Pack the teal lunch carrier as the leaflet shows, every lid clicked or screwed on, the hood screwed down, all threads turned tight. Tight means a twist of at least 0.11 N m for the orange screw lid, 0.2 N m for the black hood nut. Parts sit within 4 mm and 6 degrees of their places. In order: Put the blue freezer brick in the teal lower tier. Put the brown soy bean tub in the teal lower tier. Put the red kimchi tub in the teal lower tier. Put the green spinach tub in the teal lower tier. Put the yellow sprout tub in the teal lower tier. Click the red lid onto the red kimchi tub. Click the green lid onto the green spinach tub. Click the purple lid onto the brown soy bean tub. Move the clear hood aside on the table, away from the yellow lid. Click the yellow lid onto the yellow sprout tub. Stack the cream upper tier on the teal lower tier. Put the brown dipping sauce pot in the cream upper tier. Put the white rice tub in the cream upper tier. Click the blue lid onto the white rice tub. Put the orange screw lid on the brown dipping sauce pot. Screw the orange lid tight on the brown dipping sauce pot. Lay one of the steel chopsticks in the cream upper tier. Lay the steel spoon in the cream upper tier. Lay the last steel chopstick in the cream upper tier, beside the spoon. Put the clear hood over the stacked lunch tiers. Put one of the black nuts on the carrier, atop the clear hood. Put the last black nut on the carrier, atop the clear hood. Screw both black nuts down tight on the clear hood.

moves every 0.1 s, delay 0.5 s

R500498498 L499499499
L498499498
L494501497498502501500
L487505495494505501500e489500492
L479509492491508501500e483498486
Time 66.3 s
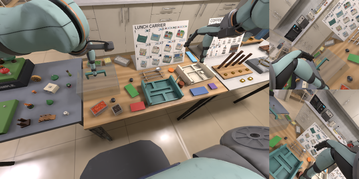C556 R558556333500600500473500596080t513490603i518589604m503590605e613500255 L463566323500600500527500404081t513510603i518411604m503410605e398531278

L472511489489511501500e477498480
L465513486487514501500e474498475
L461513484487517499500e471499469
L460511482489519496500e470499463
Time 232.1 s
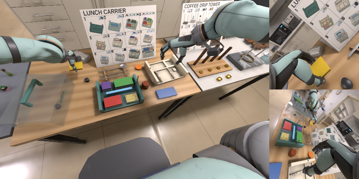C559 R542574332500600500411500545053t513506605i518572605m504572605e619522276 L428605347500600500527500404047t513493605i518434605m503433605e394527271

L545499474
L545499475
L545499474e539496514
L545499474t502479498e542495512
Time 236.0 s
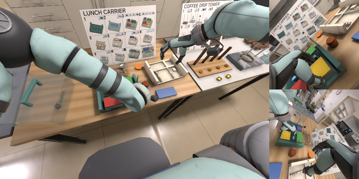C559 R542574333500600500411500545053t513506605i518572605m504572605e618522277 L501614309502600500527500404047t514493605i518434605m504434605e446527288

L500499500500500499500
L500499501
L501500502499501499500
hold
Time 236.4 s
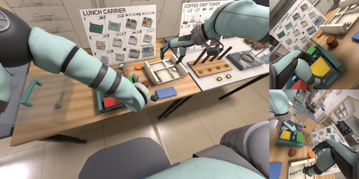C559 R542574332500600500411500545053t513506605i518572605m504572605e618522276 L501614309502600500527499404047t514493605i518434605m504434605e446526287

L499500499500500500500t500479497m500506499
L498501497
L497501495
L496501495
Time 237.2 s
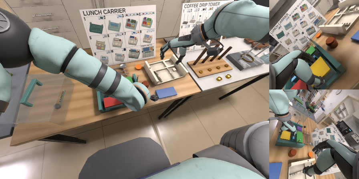C559 R542574332500600500411500545053t513506605i518572605m504572605e618522277 L501614309502600499526499404047t513493605i518434605m503434605e445527288

hold
L500500499
L502500498
L503499497
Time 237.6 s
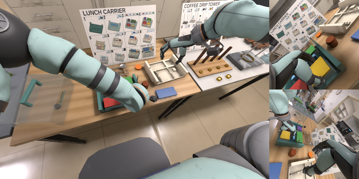C559 R542574332500600500411500545053t513506605i518572605m504572605e618522276 L500615308503600499526499404047t514493605i518434605m503434605e445527288

L502498497
hold
L499499499
L497499500
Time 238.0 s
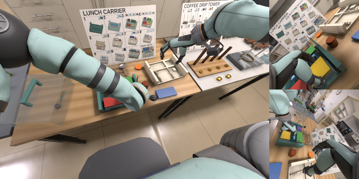C559 R542574332500600500411500545053t513506605i518572605m504572605e618522277 L500615309503600499526498404047t514494605i518435605m503434605e445527288

hold
hold
L499500499
hold
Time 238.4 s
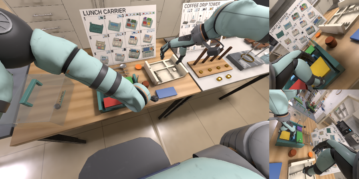C559 R542574332500600500411500545053t513506605i518572605m504572605e618522276 L501615308503600499527498404047t513494604i518435605m503434605e446527288

L499500499
hold
hold
L499502499t501475496i499514497m501507498
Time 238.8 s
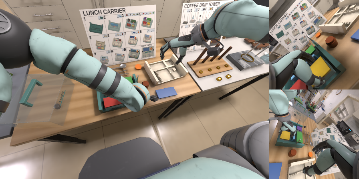C559 R542574332500600500411500545053t513506605i518572605m504572605e618522276 L501615309503600499527498404047t513494604i518435605m503434605e445527288

L499504499t501473496i499515497
L499505499
L499507499m500507499
L499508499i500515497
Lm500508499
L498507499
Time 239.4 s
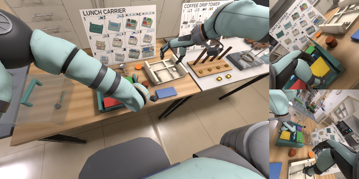C559 R542574332500600500411500545053t513506605i518572605m504572605e618522277 L501615309503600499526499404047t513494604i518435605m503434605e445527288

L499506499
L499501499
L499496499
L499497499
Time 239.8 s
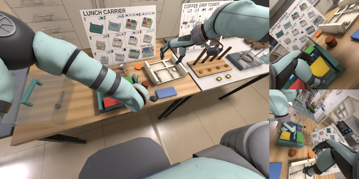C559 R542574333500600500411500545053t513506605i518572605m504572605e618522277 L501616309503600499527499404046t513494604i517435605m504435605e445528289

hold
L499498498
hold
Lt501480497i500512498m500506498
Lt500493500i500504500m500502500
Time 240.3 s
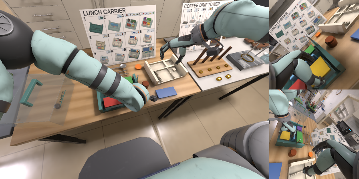C559 R542574333500600500411500545053t513506605i518572605m504572605e618522277 L501616309503600499527498404046t513494605i518435605m504434605e445528288

L499498498t500501500i500499500m500499500
L500498497t500501500i500499500m500499500
L500498497t500502500i500498500m500498500
Lt500502500i500498500m500498500
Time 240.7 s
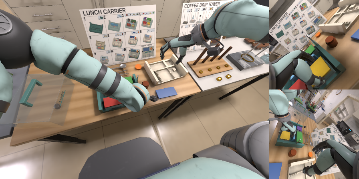C559 R542574332500600500411500545053t513506605i518572605m504572605e618521276 L501615309503600499527498404046t513494605i518435605m504434605e445527288

Lt500504500i500496500m500496500
Lt500502500i500497500
Lt499500500m500498500
Lt500498500
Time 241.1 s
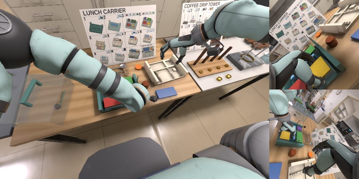C559 R542574332500600500411500545053t513506605i518572605m504572605e618522276 L501615308503600499527498404050t513496605i518433605m504433606e446527288

hold
R499499500t500497500i500503500m500503500 L499498499t500499500m500498500
R501503504500503500500t500491500i500509500m500509500 L499490498
R502508510500506500500t500486500i500514500m500514500 L498480498
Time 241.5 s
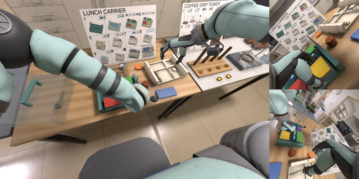C559 R542574332500600500411500545053t513506605i518572605m504572605e618522276 L501615308503600499527498404056t513499605i518430605m504430605e446527288

R503514517500510500500t500486499i500513499m500514500 L491471498500502500500t500499500i500498500m500497500
R505519524501513500500 L482466496500505500500i500497500m500498500
R506523529501516500500 L468470494500508500500
R507526532500518500500 L456477493500511500500t499499500
R507527533501518499500 L451482492500512501500
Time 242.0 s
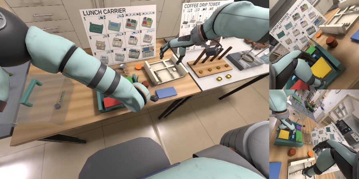C559 R542575334500600500412500548064t512501605i518579606m504578605e618522277 L501612308503600499526498404056t513497605i518429605m504428605e445526287

R507528533501519499500 L450483492500512501500
R508528533501519500500 L450484491500513501500t500499500
R508526533502518500500 L450484491500513501500
R508524530501517499500 L449484491500513501500
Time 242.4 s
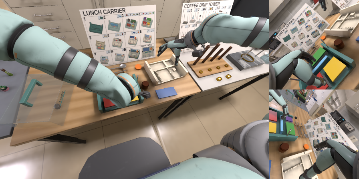C559 R545585346499600499424500565080t513490603i518589604m504589605e616524282 L490600307503600499517499402058t513496605i518427605m504426605e433516284

R506521527501515499500 L449484491500513500500
R505516521502512500500 L450484491500512500500
R503510514502508500500 L450484492500512501500
R502504506501504500500 L450484492500513501500
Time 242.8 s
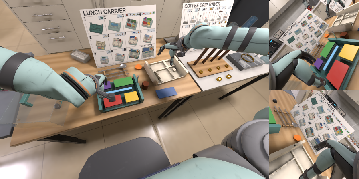C559 R549598361500600499445501583080t512490603i518589604m504589605e612530291 L469593303502600499498499400057t512496604i518426605m504426605e405513273

L451483492500513501500
L451483492500513501500
L451484492500513501500
L455486493500512501500
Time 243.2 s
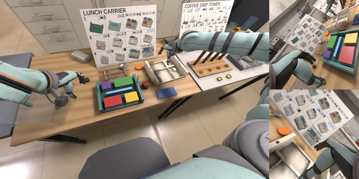C559 R552607372500600500463500593080t512490603i518589604m504589605e607535298 L447586300502600500478500402057t513495604i518426605m504426605e381514249

L461487494500510501500
L470489495499508501500
L480493496499505500500
L490496498
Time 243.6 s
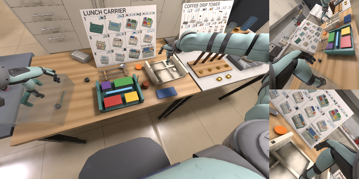C559 R552608373500600500465500594080t512490603i518589604m504589605e606537299 L425579298501600500459501409057t513495604i518426605m504426605e371516222

L497498499500501501500
hold
hold
L501498499
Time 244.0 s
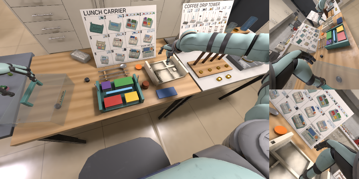C559 R552608373500600500465500594080t512490603i518589604m504589605e606537299 L409574296501600500447501415057t513495604i518426605m504426605e370519209

hold
R500504499e496501504
R501513498500501500500e496504504
R502520497
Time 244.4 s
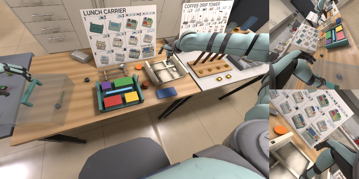C559 R552608373500600500465500594080t512490603i518589604m504589605e606537299 L407574295500600500446500416057t513495604i518426605m504426605e370519208

R501523497
R500524497t500510501i500495501m500495500
R501521498
R500514499t500508501i500495501m500495500
R500505499i500495500m500495500
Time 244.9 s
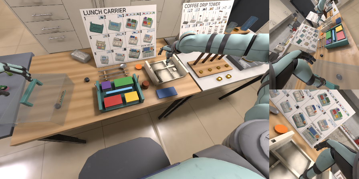C559 R552611373500600500465500594080t512490603i518589604m504589605e606537300 L407574295500600500446500416057t513495604i518426605m504426605e370519208

Rt500500501m500495500
Ri500496500m500495500
Ri500502500m500495500
Rt500505500i500498500m500499500
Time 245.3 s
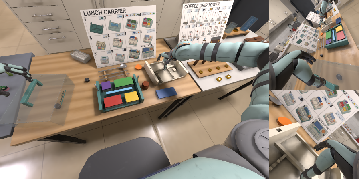C559 R552622372500600500465500594075t513497604i518584605m504586605e604543301 L407574296500600500446500416057t513495604i518426605m504426605e370519208

Rt501515501i500491501m500497500
Rt501525500i500484501m500493500
Rt501527500i500484501m500491500
R500494499t501526499i500483500m500491500
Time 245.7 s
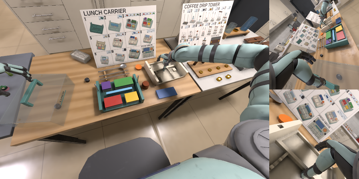C559 R552623372500600500465500594071t513497605i518580605m504580605e604544302 L407574296500600500446500416057t513495604i518426605m504426605e370519208

R500486499
R500473499i499483500
R501460499
R498452497
R495448496
R487452491
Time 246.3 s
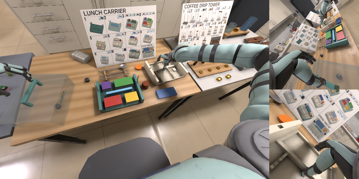C559 R552623372500600500465500594066t513500605i518579606m504580605e604543302 L407574296500600500446500416057t513495604i518426605m504426605e370519208

R474461483499501500500e496483501
R464473477e491487507
R458486473500501500500
R456494471500502500500
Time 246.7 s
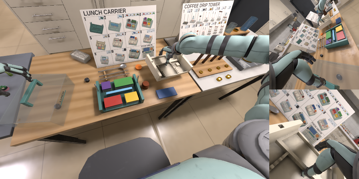C559 R552608372500600501465499594066t513500605i517579606m504580605e607536298 L407574295500600500446500416057t513495604i518426605m504426605e370519208

R456496471
R456496471499501500500
R456496470499501500500e470498520
R455496470500501500500e464497521
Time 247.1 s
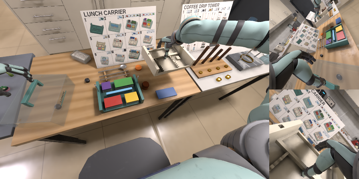C559 R542592366500600500466500594066t513500605i517579606m504580605e606529298 L407575296500600500446500416057t513495604i518426605m504426605e370519209

R455497471500501500500e461497520 Le500500502
R456497471499501500500
R456496470499501500500
R458497471499501500500
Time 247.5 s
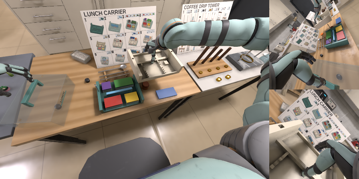C559 R522591354500600500469500595066t513500605i517579606m504580605e598529305 L407575296500600500446500416057t513495604i518426605m504426605e370519209

R461496474500501500500
R469500479500501500500
R480505486
R491505493
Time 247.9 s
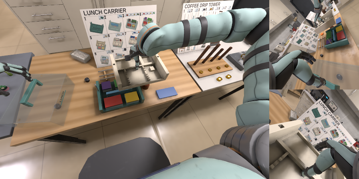C559 R502589341500600500471500596066t513500605i517579606m504580605e582527313 L408574295500600500446500416057t513495604i518426605m504426605e370519208

R498501497
R501499498
hold
R501498499
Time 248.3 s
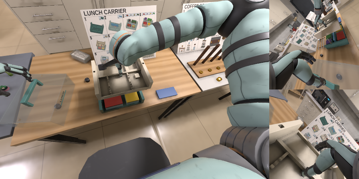C559 R485589331501600500473500596066t513500605i517579606m504580605e563525318 L408574296500600500446500416057t513495604i518426605m504426605e370519208

hold
hold
hold
hold
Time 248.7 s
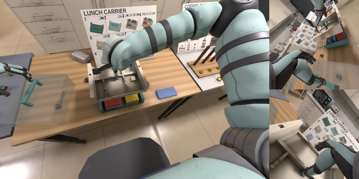C559 R482591329500600500473500596066t513500605i517579606m504580605e559526318 L408574295500600500446500416057t513495604i518426605m504426605e370519208

hold
R502497499
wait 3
R502500499
R502502499500501500500
R502503498
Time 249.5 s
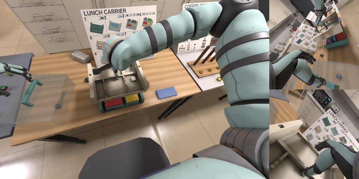C559 R482591329500600500473500596066t513500605i517579606m504580605e560526318 L408574295500600500446500416057t513495604i518426605m504426605e370519208

R502503498499500499500
R502503498
R502503499t500525499i500483500m500491499
R502504499
R502504499
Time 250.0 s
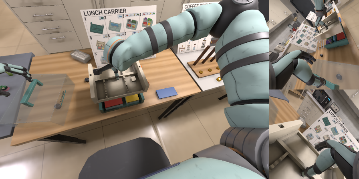C559 R482592329500600500473500596066t513500605i517579606m504580605e560526318 L408574295500600500446500416057t513495604i518426605m504426605e370519208

R501503499
R501503499
R501504499
R501504499
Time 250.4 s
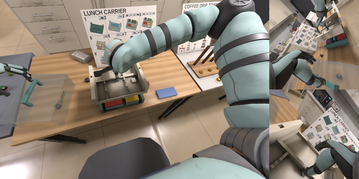C559 R483594328501600500473501596066t513500605i518579606m504580605e559528319 L408574295500600500446500416057t513495604i518426605m504426605e370519208

R501503499
hold
hold
R502499499
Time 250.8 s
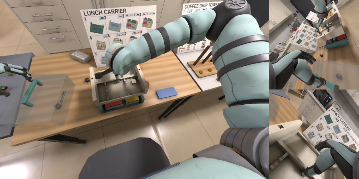C559 R483597328501600499473501596066t512500605i518579606m504579605e559529319 L408574295500600500446500416057t513495604i518426605m504426605e370519208

R501503499
R501508499501500499500
R501513499
R502520499
